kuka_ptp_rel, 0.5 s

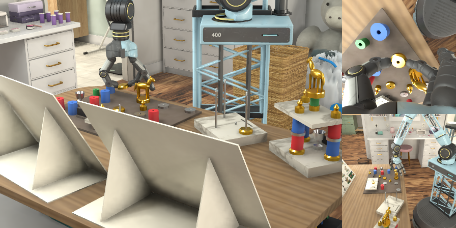R joints 75 36 29 127 -40 26 -119, 380 -390 51, 0 0 -100, -26 97 0, 34, tips 0 -30 159, 30 104 172, 0 27 160, -30 103 172. Torso joints 506. Camera 2351 1 659, -94 -10 -34, -10 99 -2

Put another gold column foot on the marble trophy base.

PTP_REL {A1 5.14, A2 -7.00, A3 8.00, A4 0.12, A5 7.96, A6 7.06, A7 -4.80}
GRIP(18.9)
SET_thumb({thumb_x 0.0, thumb_y 1.1, thumb_z -0.9})
SET_index({index_x 0.0, index_y -6.1, index_z 2.7})
SET_middle({middle_x 0.0, middle_y -2.0, middle_z -1.4})
SET_ring({ring_x 0.0, ring_y -3.8, ring_z 2.5})
